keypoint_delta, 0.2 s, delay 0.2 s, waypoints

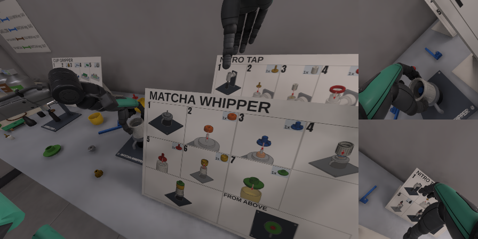R 107 73 303, 0 100 0, 36 0 93, 96, tips 15 -12 123, 21 106 124, 4 106 125, -13 107 122, -28 104 102. L -181 281 321, 0 100 0, -51 0 -86, 50, tips 15 -14 124, 24 -79 126, 6 -79 126, -10 -41 66, -21 -39 59. Base. Head 22 27. Camera 1203, -6 64 77, 100 9 0

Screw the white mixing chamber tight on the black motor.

R500500500 L499500499492501531508501470t502472494i499512498m500513496r500500497l501500497 B500500500
